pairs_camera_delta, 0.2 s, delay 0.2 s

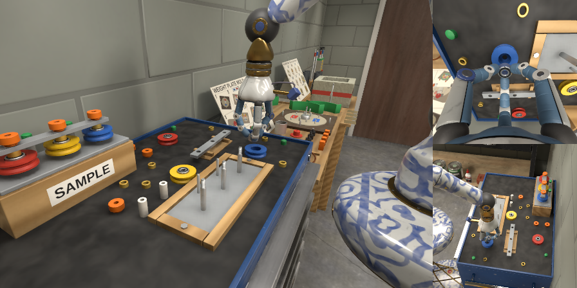R 96 -28 649, -2 91 41, -87 19 -46, 21, tips 0 -19 146, 17 9 146, -15 8 147. Base. Camera 295, 1 -91 -41

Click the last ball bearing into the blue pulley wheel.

position x=+0 y=+2 z=+1 rotation rx=-0.2 ry=+0.0 rz=-0.1 grip=-15 thumb thumb_x=+0 thumb_y=+4 thumb_z=-1 index index_x=-4 index_y=-2 index_z=-2 middle middle_x=+4 middle_y=-2 middle_z=-1 | base forward=+0 left=+0 turn_left=+0.0
